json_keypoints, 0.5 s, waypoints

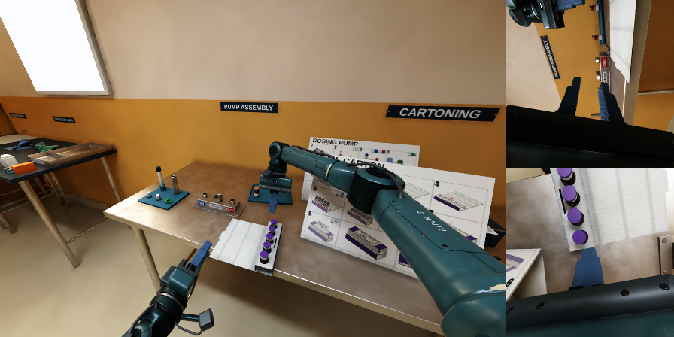R 563 -246 78, -27 20 -94, 57 82 1, 0. L 469 -5 66, 82 -57 1, 20 28 -94, 28. Base. Camera 117 -28 461, 87 -28 -41, -31 -95 0
{"right": {"points": [596.0, -269.5, 190.7, 557.5, -253.9, 77.6, 568.9, -237.5, 77.8]}, "left": {"points": [370.7, 64.1, 65.3, 473.9, 1.9, 43.6, 464.1, -11.4, 89.1]}, "base": [0.0, 0.0, 0.000]}

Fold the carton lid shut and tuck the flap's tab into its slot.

{"right": {"points": [591.6, -274.7, 156.2, 553.3, -259.1, 43.2, 564.7, -242.7, 43.3]}, "left": {"points": [378.0, 58.4, 10.0, 480.7, -4.6, -11.6, 470.7, -17.9, 33.8]}, "base": [0.1, 0.0, 0.000]}
